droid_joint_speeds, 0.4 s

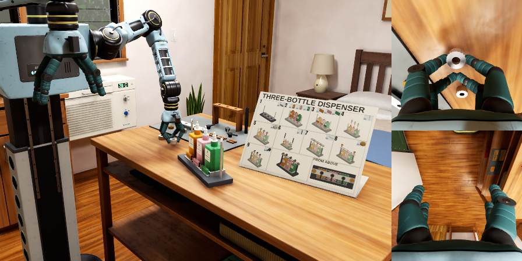R joints 115 21 -101 64 -69 99 132, 555 -125 382, 0 0 -100, 0 100 0, 112, tips 19 -66 131, 19 66 131, -19 66 131, -19 -66 131. L joints 48 120 -109 125 -110 34 -97, 146 480 31, 0 0 -100, -34 -94 0, 24, tips 19 19 130, 19 -21 131, -19 -5 126, -19 6 126. Torso joints 794. Base. Camera 1315 -444 548, -70 64 -31, 67 74 1

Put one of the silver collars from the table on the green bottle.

[0.00, -0.01, 0.00, -0.02, 0.00, 0.00, -0.01, 0.00, 0.000, 0.000, 0.000, 0.000, 0.000, 0.000, 0.000, 0.000, 0.000, 0.000, 0.000, 0.000, 0.21, 0.27, 0.79, 0.34, 0.59, 0.82, 0.81, 0.92, 0.000, 0.000, 0.003, 0.000, 0.000, 0.003, 0.000, -0.003, 0.003, 0.000, 0.003, 0.003, 0.000, 0.000, 0.000, 0.000]
